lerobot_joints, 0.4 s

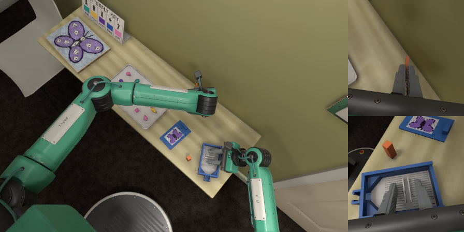R joints 57 30 -62 81 -77 84 -78, 591 -72 23, -34 61 -72, 87 49 0, 32. L joints 78 17 -85 74 -141 96 101, 769 150 85, 45 46 -76, 72 -69 0, 4. Torso joints 586. Base. Camera 355 -78 1006, 26 23 -94, 66 -75 0
{"right_j1.pos": 56.5, "right_j2.pos": 29.9, "right_j3.pos": -61.6, "right_j4.pos": 80.6, "right_j5.pos": -76.9, "right_j6.pos": 84.0, "right_j7.pos": -77.8, "right_grip.pos": 29, "left_j1.pos": 77.7, "left_j2.pos": 17.4, "left_j3.pos": -85.1, "left_j4.pos": 73.9, "left_j5.pos": -141.2, "left_j6.pos": 96.1, "left_j7.pos": 101.2, "left_grip.pos": 3, "t1.pos": 586.1, "forward.pos": 0.0, "left.pos": 0.0, "turn_left.pos": 0.0}

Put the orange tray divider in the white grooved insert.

{"right_j1.pos": 58.2, "right_j2.pos": 35.4, "right_j3.pos": -58.7, "right_j4.pos": 87.2, "right_j5.pos": -74.4, "right_j6.pos": 84.7, "right_j7.pos": -71.7, "right_grip.pos": 29, "left_j1.pos": 77.4, "left_j2.pos": 19.6, "left_j3.pos": -86.3, "left_j4.pos": 83.3, "left_j5.pos": -141.8, "left_j6.pos": 93.2, "left_j7.pos": 97.3, "left_grip.pos": 0, "t1.pos": 586.1, "forward.pos": 0.0, "left.pos": -0.1, "turn_left.pos": 0.0}
